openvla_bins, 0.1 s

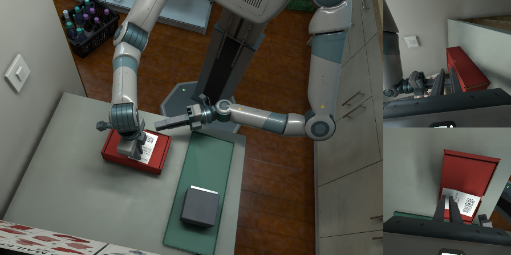R -194 98 1009, -1 50 87, 22 -84 49, 12. L -126 -5 1046, -97 23 -6, 3 39 92, 15. Base. Camera 1909, 15 -43 -89

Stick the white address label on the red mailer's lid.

129 125 123 128 128 128 24 139 123 126 128 128 128 30 128 128 128
